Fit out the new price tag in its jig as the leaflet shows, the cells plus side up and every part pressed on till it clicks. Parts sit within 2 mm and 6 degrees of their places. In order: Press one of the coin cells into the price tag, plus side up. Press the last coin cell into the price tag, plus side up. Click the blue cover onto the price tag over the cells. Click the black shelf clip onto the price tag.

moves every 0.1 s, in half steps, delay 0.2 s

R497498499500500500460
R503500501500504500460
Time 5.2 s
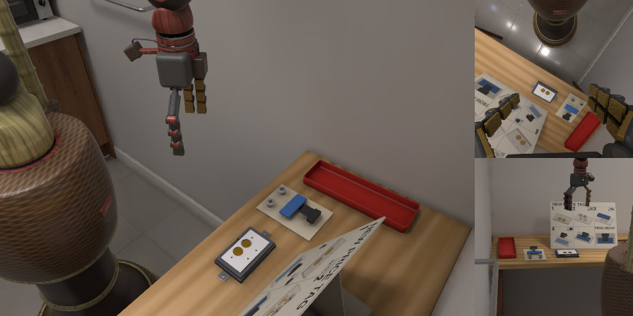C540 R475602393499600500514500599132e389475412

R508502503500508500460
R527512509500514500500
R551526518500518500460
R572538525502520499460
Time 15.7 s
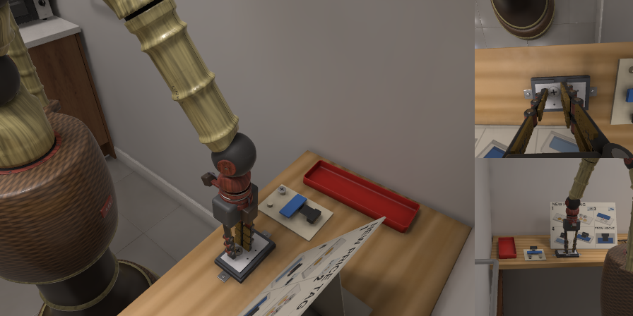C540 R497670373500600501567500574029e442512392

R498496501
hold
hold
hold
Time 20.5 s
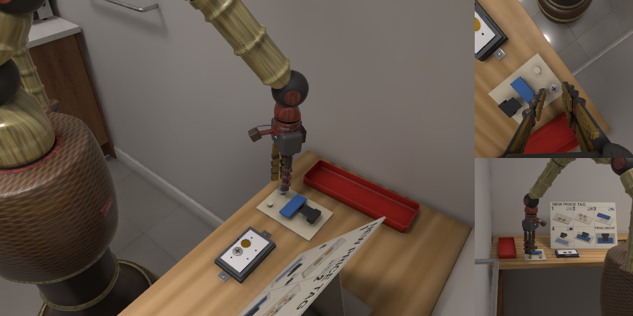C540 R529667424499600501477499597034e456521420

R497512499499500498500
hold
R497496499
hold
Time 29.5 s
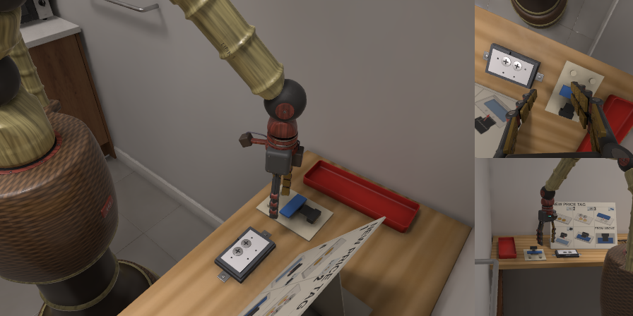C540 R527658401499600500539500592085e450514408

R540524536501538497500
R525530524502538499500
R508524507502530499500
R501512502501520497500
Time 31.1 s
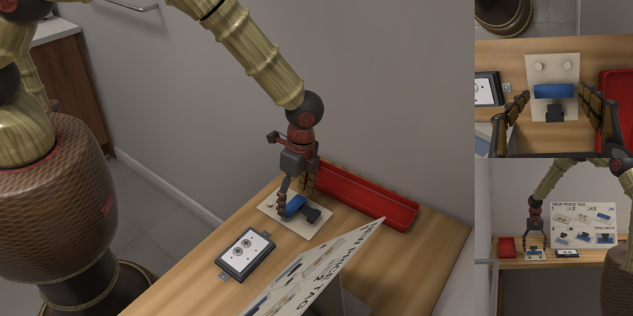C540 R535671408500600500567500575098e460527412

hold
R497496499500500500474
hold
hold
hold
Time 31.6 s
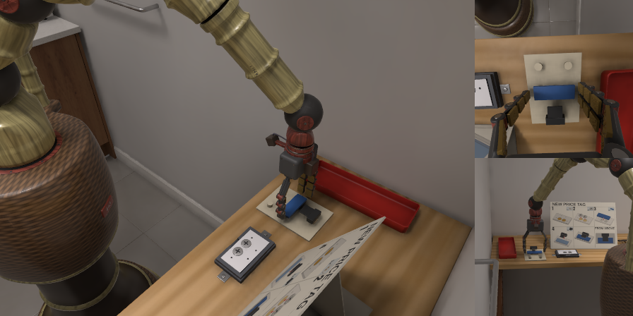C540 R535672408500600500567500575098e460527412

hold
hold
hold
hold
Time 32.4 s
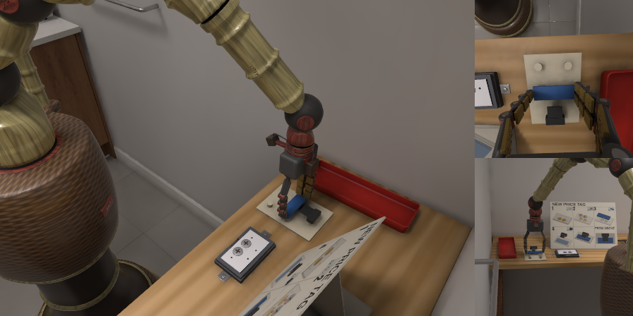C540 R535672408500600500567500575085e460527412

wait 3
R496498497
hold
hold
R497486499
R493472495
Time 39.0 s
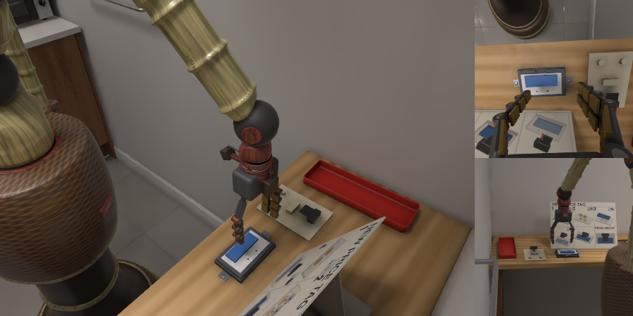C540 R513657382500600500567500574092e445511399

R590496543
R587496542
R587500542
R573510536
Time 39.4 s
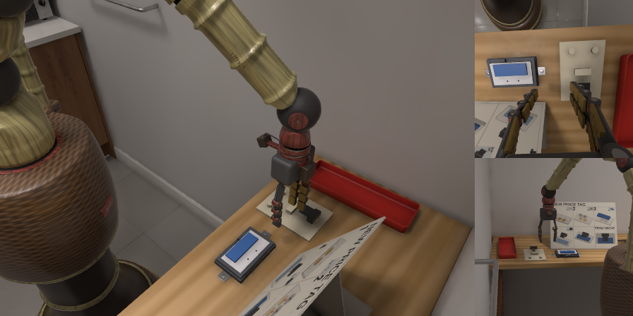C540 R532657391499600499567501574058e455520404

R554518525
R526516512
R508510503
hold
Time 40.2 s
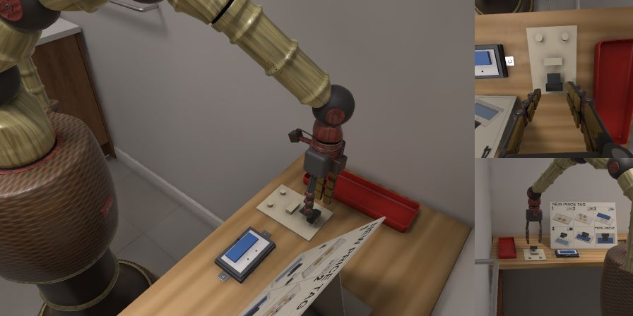C540 R546661398500600500567501574054e462529407

hold
R497504499
R497516499
R497528499
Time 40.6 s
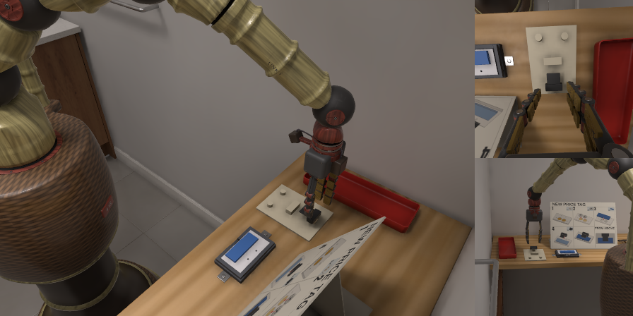C540 R547662398500600500567500574055e462529407

R499530498
R497522499
R497512499
hold
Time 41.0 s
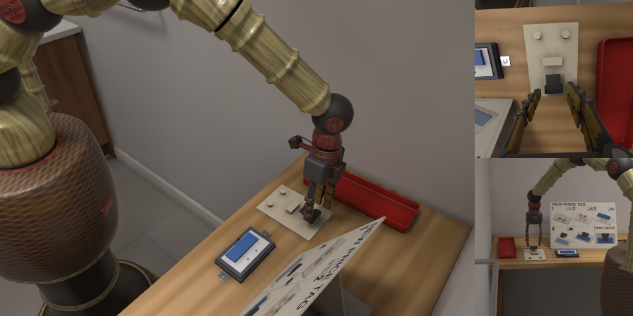C540 R547668398500600500567500574054e464533407

R497498499
R497496499500500500474
hold
hold
hold
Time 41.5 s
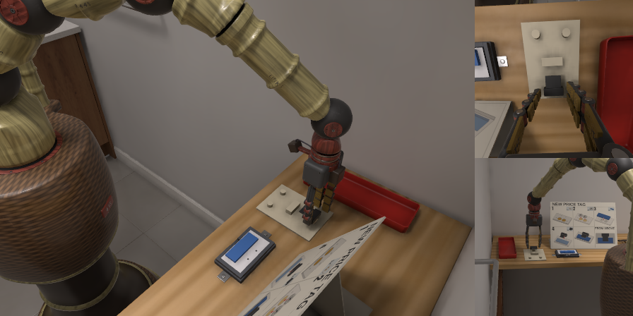C540 R547669398500600500567500574054e464533407

hold
hold
hold
hold
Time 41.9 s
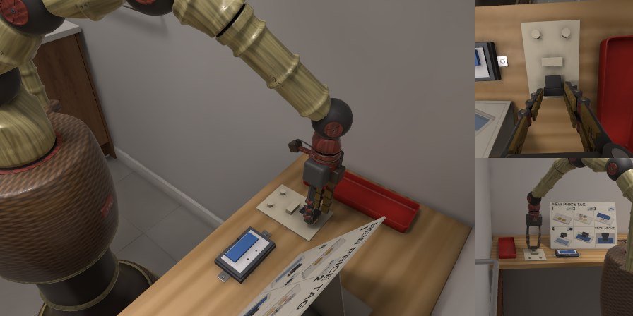C540 R547669398500600500567500574041e464533407

hold
hold
hold
hold
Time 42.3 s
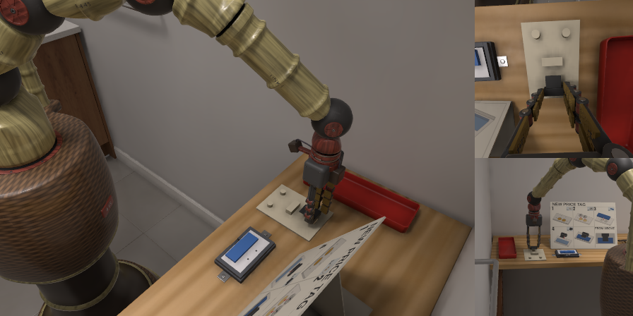C540 R547669398500600500567500574040e464533407

hold
hold
R496496497
hold
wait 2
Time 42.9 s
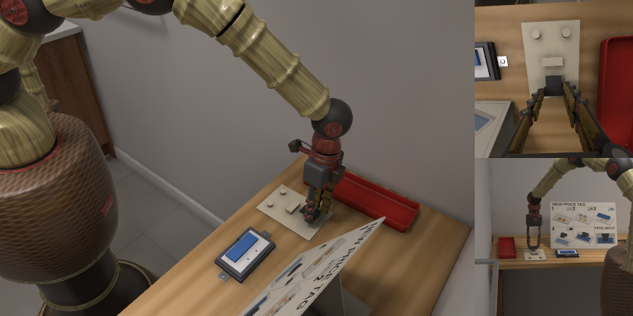C540 R547669398500600500567500574040e464533407

R496484497
R491472495
R471456481
R444452463
R420460445
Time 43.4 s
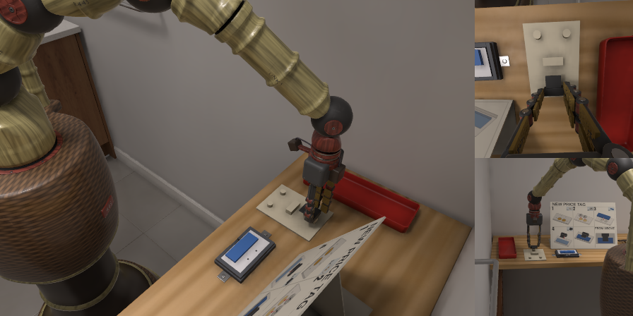C540 R546666397500600500567500574040e462529406

R407480436
R403496434
R406498435
R407500436
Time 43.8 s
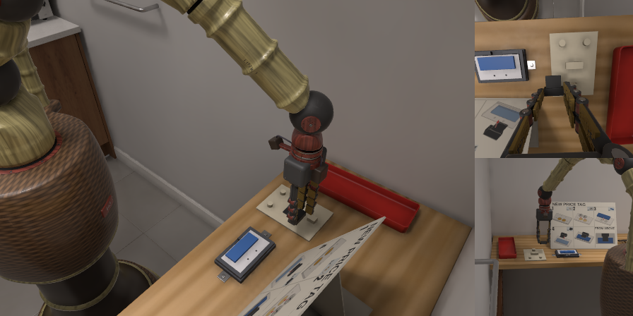C540 R530660387501600501567499574040e452518400

R409502440498498501500
R422510449
R441516460
R467518478
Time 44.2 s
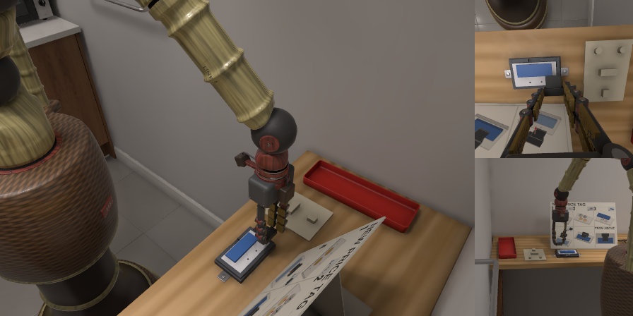C540 R511660374501600501566499575040e443512393

R488514493
hold
hold
hold
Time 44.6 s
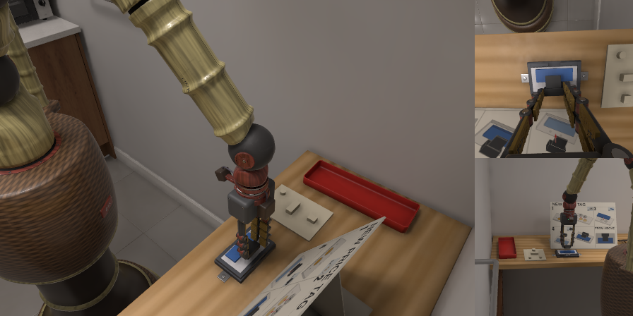C540 R506664370500600500566500575040e443513391

hold
hold
hold
hold
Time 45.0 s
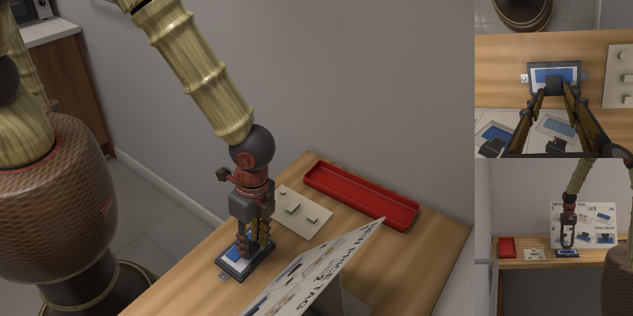C540 R506664370500600500566500575040e443512391

Re516504497
R501498502
hold
R498498501
hold
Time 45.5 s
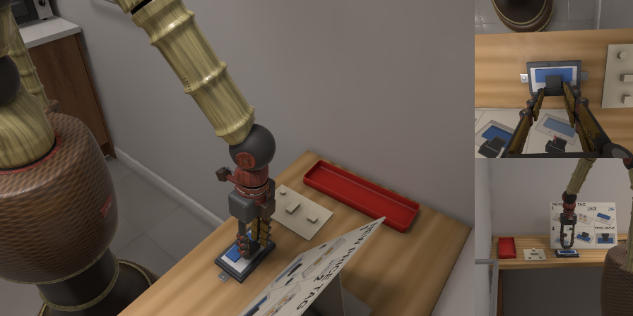C540 R506664371500600500566500575040e444512391

hold
R498500501
R498506501500502500500
R498508501
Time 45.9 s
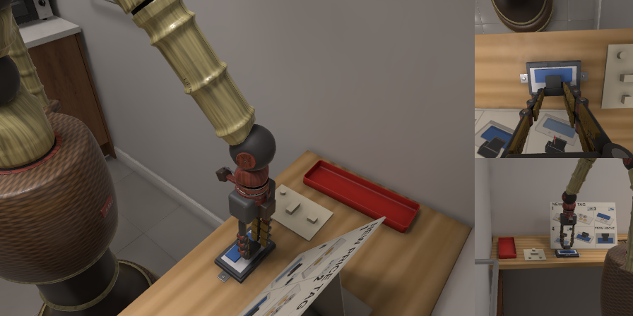C540 R506664370500600500566500575040e444512391

R498506501
R498504501
R497504499
R497504499
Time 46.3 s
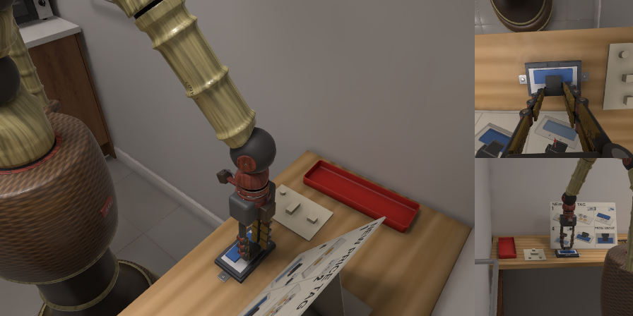C540 R506666371500600500567500574040e445514391

R497502499
hold
R498498501
hold
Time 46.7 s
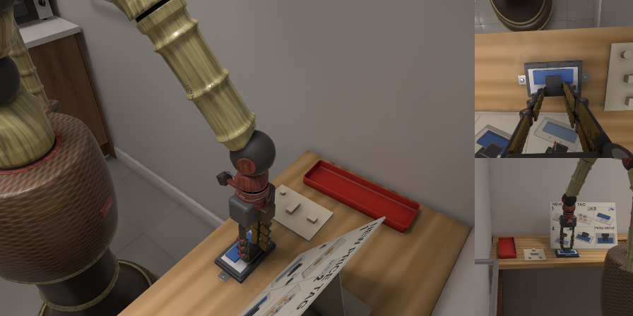C540 R506667371500600500567500574040e445514391

hold
R498502501
R498506501
R497512499
R497518499
R497524499
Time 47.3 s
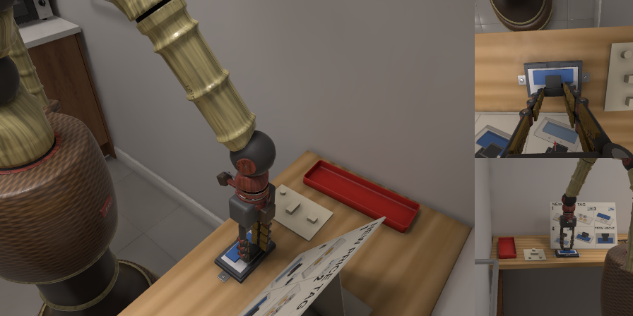C540 R506668371500600500567500574040e445515391

R498528501
R496530502
R496530500
hold
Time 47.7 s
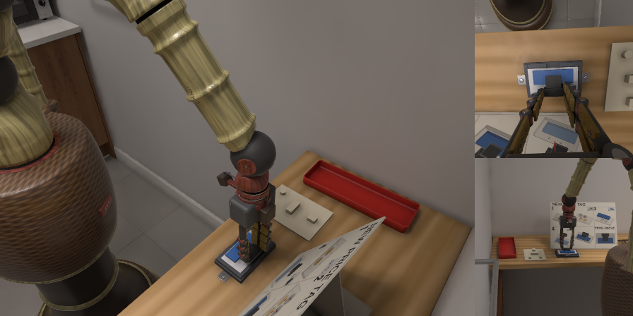C540 R506668371500600500567500574040e446516391

R496530500
hold
hold
hold
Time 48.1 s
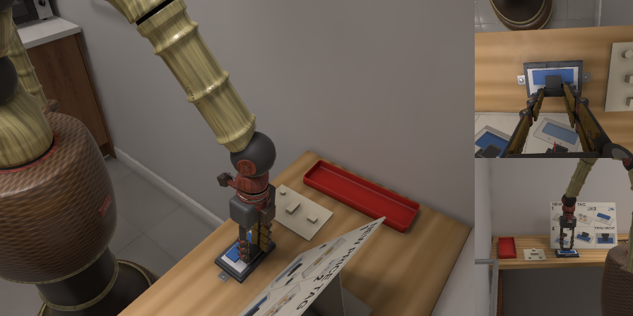C540 R506668371500600500567500574040e446516391

R496512500500500500506
R496500500500500500511
R496498500
hold
hold
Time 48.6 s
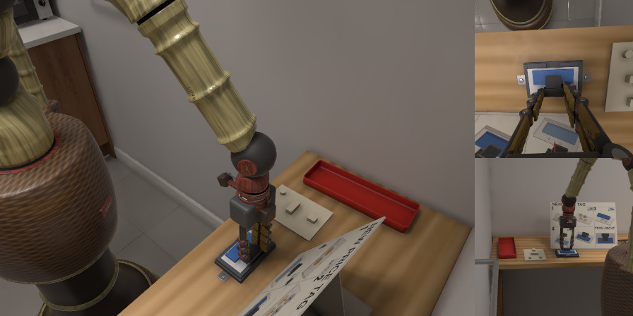C540 R506669370500600500567500574043e446515391

hold
hold
R498496501
hold
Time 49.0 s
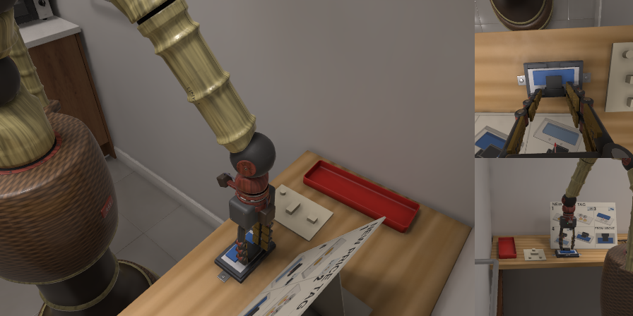C540 R506668371500600500567500574051e445515391

hold
R498486501
R496470502502500499540
R493438503502500499540
R486414509500500500540
R475402521500500500540
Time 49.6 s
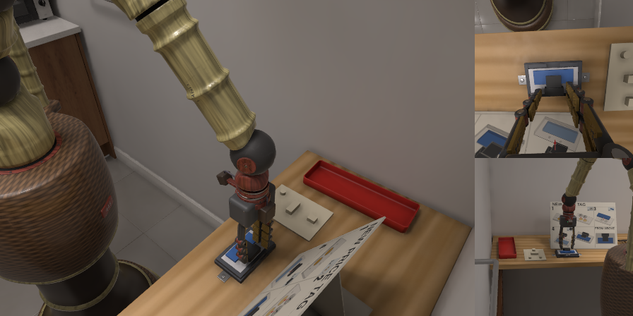C540 R506665371500600501567500574051e442511392

R463408534500500500540
R461422534500500500540
R467440527501500502540
R476464519501500502540
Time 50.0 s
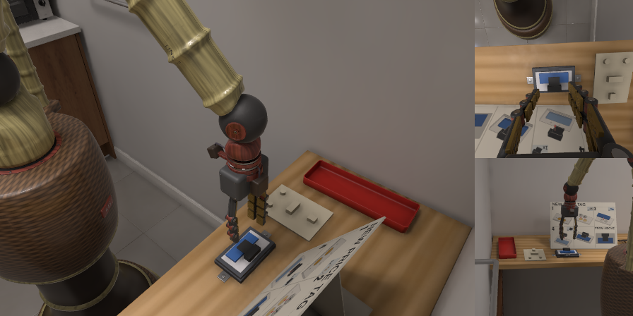C540 R500647375501600500567499574069e430498397

R487480511501500502540
R495492503501500502540
R498496501501500502532
R497498499
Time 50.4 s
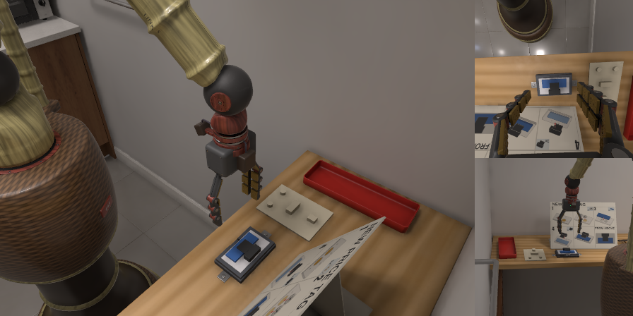C540 R496640379500600500567500574104e426495399

hold
hold
hold
hold
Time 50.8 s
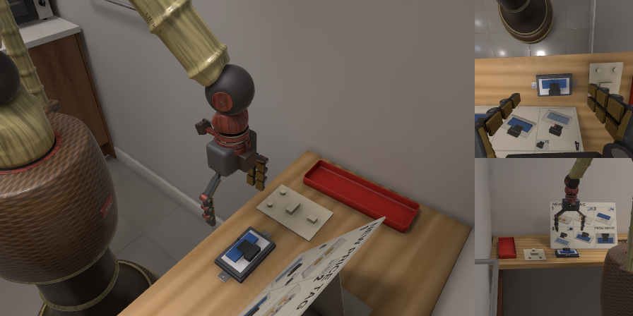C540 R497640379500600501567500574132e427495399

hold
hold
hold
hold
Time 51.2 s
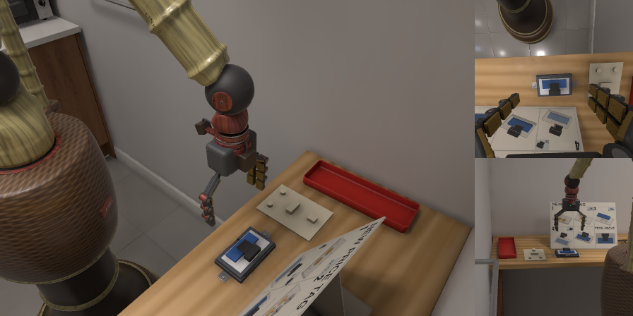C540 R497640379500600501567500574132e427495399

hold
hold
hold
hold
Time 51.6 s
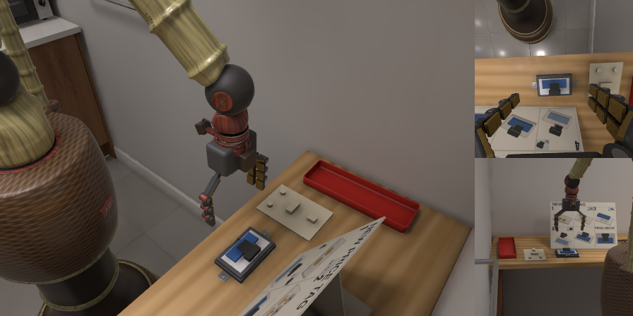C540 R497640379500600501567500574132e427495399

done
